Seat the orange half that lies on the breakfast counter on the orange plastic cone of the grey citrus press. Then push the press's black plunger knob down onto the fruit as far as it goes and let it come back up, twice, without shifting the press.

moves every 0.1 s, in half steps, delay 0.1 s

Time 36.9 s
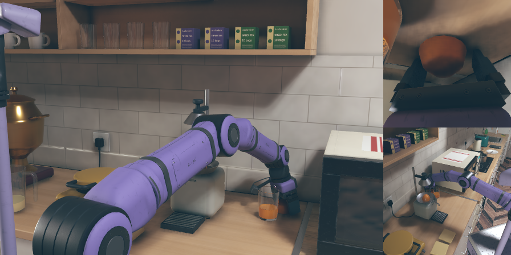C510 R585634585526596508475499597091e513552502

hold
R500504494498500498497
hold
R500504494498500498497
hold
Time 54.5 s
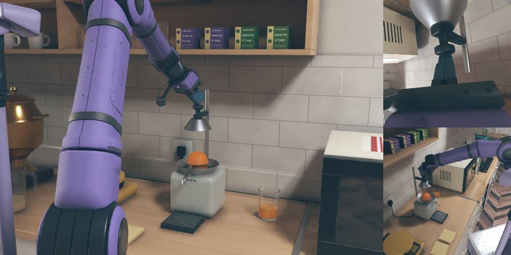C510 R505534581556572541441500581021e458472460

R425466446486500519540
R414484437482500526540
R412496437482500526523
R421502440482500524500
R440502455486500519500
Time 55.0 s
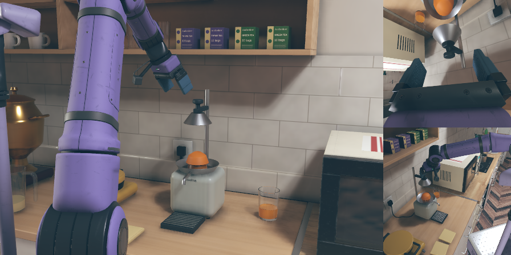C510 R484529566540587530441500581094e456467448

R459500469491500513500
R479498484495500506500
hold
hold
hold
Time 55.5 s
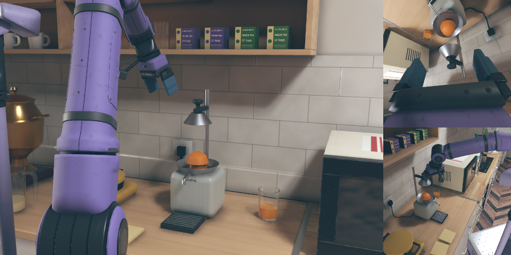C510 R476529561533591524441500581094e455466446

hold
hold
hold
hold
hold
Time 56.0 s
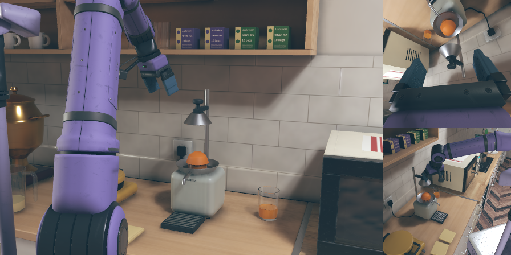C510 R476529561533591524441500581094e456466446

hold
hold
hold
hold
hold
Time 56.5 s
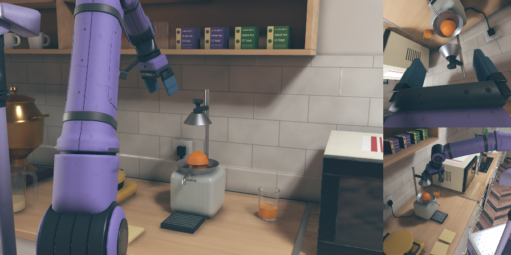C510 R476529561533591524441500581094e456466446

hold
hold
hold
hold
hold
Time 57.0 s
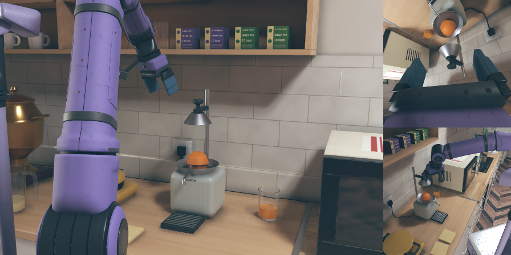C510 R476529561533591524441500581094e456466446

hold
hold
hold
hold
hold
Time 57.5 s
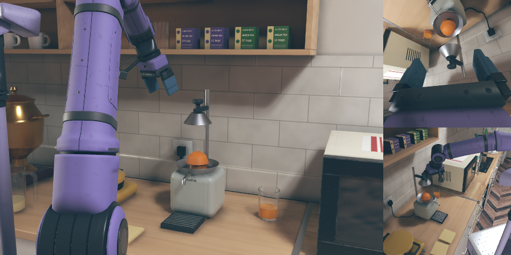C510 R476529561533591524441500581094e456466446

done
